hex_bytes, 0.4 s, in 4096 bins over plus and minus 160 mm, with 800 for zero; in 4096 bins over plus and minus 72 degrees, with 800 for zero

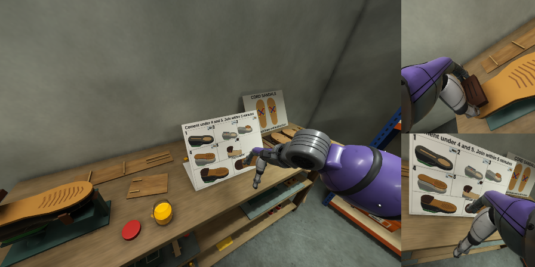R 181 371 338, -21 98 0, 3 0 100, 91, tips 15 -7 125, 23 98 127, 6 101 126, -10 40 66. L -558 327 192, 3 100 2, 44 0 -90, 66, tips 15 -6 125, 24 -87 125, 6 -87 125, -10 -43 56. Base. Camera 533, 0 52 85, 100 0 0

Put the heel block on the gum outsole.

8008008008008008000C38008008008008008008008008008008008007E18068447FE7FA7F8769800800800800800800800800800800800800800800800
